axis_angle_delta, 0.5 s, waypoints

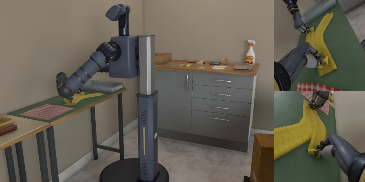R 565 -190 16, 0 0 -100, 26 97 0, 0, tips 14 38 125, 23 50 126, 4 51 125, -13 47 122, -28 49 109. L 477 59 28, 0 1 -100, -27 96 1, 0, tips 13 -39 124, 19 -51 126, 4 -51 125, -12 -47 122, -27 -49 109. Base. Camera -706 1667 585, 36 -90 -25, -93 -37 -2

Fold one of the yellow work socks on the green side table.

right position: -2.8 -1.1 5.0; rotation: 0.16 -0.27 -0.95 0.8; thumb: 0.3 2.4 -1.0; index: -0.3 -1.3 -0.6; middle: 0.0 -0.6 -0.3; ring: 0.0 0.0 0.0; little: 0.0 0.1 0.0
left position: 1.2 -0.2 3.8; rotation: -0.64 -0.07 -0.76 0.4; thumb: 0.5 -2.2 -0.8; index: 0.1 1.2 -0.5; middle: 0.0 0.6 -0.3; ring: 0.0 0.0 0.0; little: 0.0 -0.1 0.0
base: 0.0 0.0 0.0
